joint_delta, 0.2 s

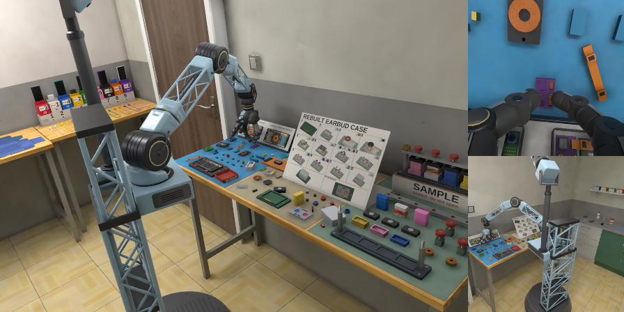R joints -28 57 15 74 -16 52 -61, 716 491 53, 0 0 -100, -30 95 0, 11, tips 0 -18 176, 30 125 157, 0 16 178, -30 125 157. Torso joints 556. Camera -138 -1312 851, 34 85 -41, 90 -42 -12

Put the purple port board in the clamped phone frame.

R498505500498500496502501t500500500i500501500m500500500r500501500
